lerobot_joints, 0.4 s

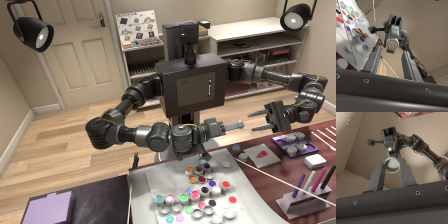R joints 91 41 -87 107 -3 22 47, 534 -3 152, 3 100 -1, -71 1 -71, 30. L joints 85 46 -77 105 -11 34 134, 537 62 150, -3 -100 0, -70 2 71, 41. Torso joints 397. Base. Camera 1029 -355 623, -81 17 -57, 26 96 -8
{"right_j1.pos": 91.2, "right_j2.pos": 40.6, "right_j3.pos": -86.9, "right_j4.pos": 107.3, "right_j5.pos": -3.5, "right_j6.pos": 21.6, "right_j7.pos": 47.0, "right_grip.pos": 28, "left_j1.pos": 84.5, "left_j2.pos": 46.3, "left_j3.pos": -76.6, "left_j4.pos": 104.6, "left_j5.pos": -11.0, "left_j6.pos": 33.6, "left_j7.pos": 133.6, "left_grip.pos": 37, "t1.pos": 396.9, "forward.pos": 0.0, "left.pos": 0.0, "turn_left.pos": 0.0}

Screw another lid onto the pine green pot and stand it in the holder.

{"right_j1.pos": 90.5, "right_j2.pos": 39.9, "right_j3.pos": -86.7, "right_j4.pos": 107.4, "right_j5.pos": -2.8, "right_j6.pos": 20.7, "right_j7.pos": 46.6, "right_grip.pos": 25, "left_j1.pos": 84.5, "left_j2.pos": 46.2, "left_j3.pos": -76.5, "left_j4.pos": 104.6, "left_j5.pos": -11.0, "left_j6.pos": 33.6, "left_j7.pos": 133.7, "left_grip.pos": 37, "t1.pos": 396.9, "forward.pos": 0.0, "left.pos": 0.0, "turn_left.pos": 0.0}
